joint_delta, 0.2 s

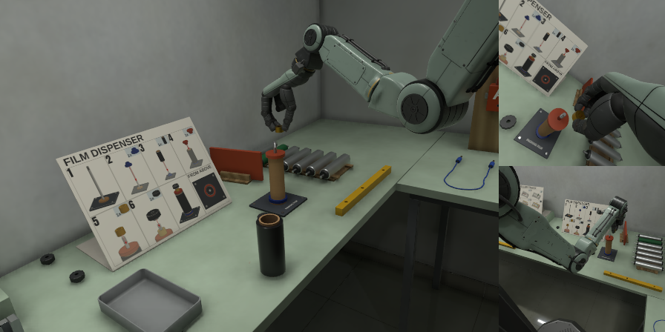R joints -28 23 94 14 -82 -20, 597 349 244, 0 0 -100, 63 77 0, 14, tips 20 39 148, 31 73 150, 7 72 149, -13 50 69. Torso joints 801. Camera -444 449 538, 93 0 -37, -3 -100 -8

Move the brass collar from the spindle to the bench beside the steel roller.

R529497466504535487486t501518494i498488496m500492497r500501499
